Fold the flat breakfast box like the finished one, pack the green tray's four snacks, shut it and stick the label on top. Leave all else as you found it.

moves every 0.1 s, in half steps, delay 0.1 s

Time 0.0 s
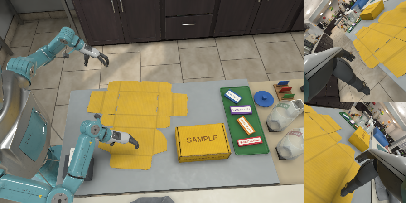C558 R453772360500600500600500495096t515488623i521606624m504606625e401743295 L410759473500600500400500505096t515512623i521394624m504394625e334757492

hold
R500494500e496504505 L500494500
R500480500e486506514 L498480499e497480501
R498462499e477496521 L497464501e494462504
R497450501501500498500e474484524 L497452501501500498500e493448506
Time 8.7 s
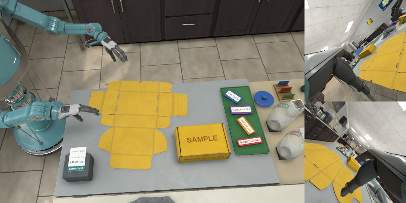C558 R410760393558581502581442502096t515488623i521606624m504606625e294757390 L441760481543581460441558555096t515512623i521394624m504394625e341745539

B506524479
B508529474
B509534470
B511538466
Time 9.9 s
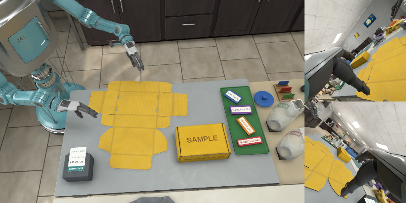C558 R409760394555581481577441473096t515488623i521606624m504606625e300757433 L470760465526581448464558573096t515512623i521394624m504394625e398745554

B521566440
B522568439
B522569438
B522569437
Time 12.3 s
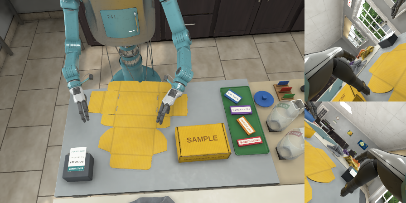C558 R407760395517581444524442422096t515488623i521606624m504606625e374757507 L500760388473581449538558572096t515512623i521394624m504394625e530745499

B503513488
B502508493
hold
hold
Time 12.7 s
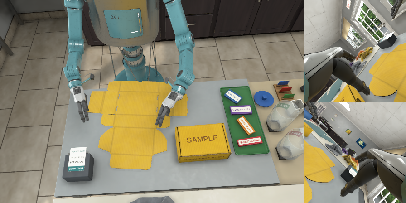C558 R407760395516581444522442422096t515488623i521606624m504606625e377757507 L500760386471581449540558571096t515512623i521394624m504394625e533745496

hold
hold
hold
E498500
E481497
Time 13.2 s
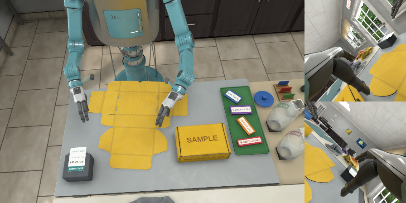C558 R407760395516581444522442422096t515488623i521606624m504606625e377757507 L500760386472581449540558571096t515512623i521394624m504394625e532745496

E453493
E426489
E415488
E426489
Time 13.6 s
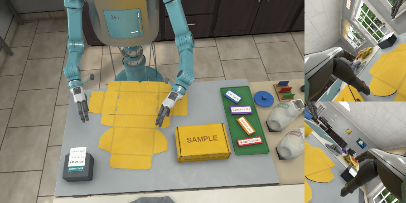C558 R407760395516581444522442422096t515488623i521606624m504606625e377757507 L500760386472581449540558571096t515512623i521394624m504394625e533745496

E453493
hold
hold
hold
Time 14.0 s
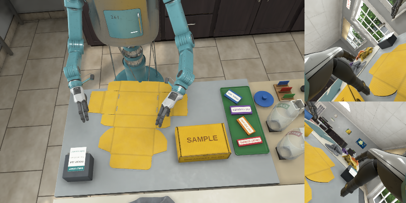C558 R407760395516581444522442422096t515488623i521606624m504606625e377757507 L500760386472581449540558571096t515512623i521394624m504394625e533745496

hold
hold
hold
R514532510500498500500e488504512 L514534514500498500500
R528566520e488510526 L528566528
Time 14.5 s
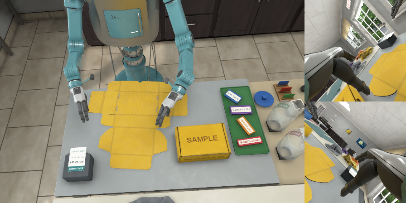C558 R407760395516581444522441422096t515488623i521606624m504606625e377757507 L500760386472581449540558571096t515512623i521394624m504394625e533745496

R534584524500496500500e490512530 L536582536500496500500
R532578524500496500500e500510526 L534576534
R524568520500496500500 L526570528500498500500
R518554514 L518556518500498500500
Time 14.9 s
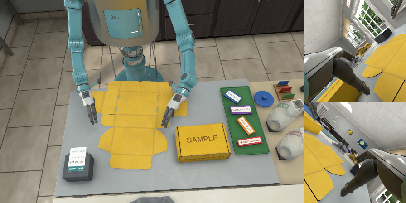C558 R413777400517581444524442422096t515488623i521606624m504606625e375759513 L507776393473581448538558572096t515512623i521394624m504394625e535750504

R510540506 L510540510
R504528502 L504528504
R500514500 L500514500
hold
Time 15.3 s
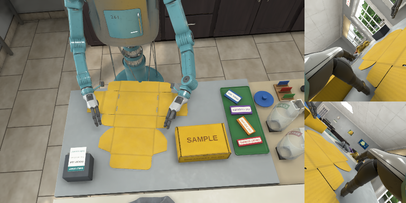C558 R415784402518581444524441423096t515488623i521606624m504606625e377760515 L509784395473581448537559572096t515512623i521394624m504394625e534752507

hold
R500502500 L500502500
R500506500 L500506500
hold
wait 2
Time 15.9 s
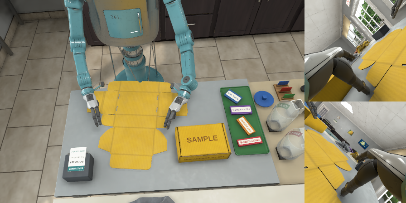C558 R415784402518581444524441423096t515488623i521606624m504606625e377760515 L509784395473581448538558572096t515512623i521394624m504394625e534752507

R506504504500502500500 L492504506
R512504510500504500500 L486504514500504500500t500501500
R514504516t501498500 L482504524
R510504520502504502500 L484502530502504500500t502502499
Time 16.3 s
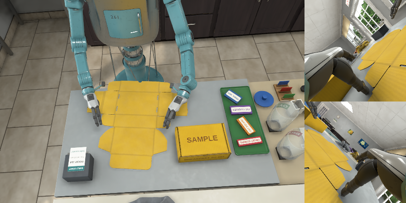C558 R416785403517581444524442422096t514489623i521606624m504606625e379761516 L507785396473582449538558572096t514511623i521394624m504394625e534753508

R504504522504502502500t502497499 L486504536504502498500t502503499
R500504526506502502500 L488504542506500498500
R496504528508500502500 L488506546506500498500t504502500
R494504528508500500500t504499500e484502516 L488506548508500498500t505502500
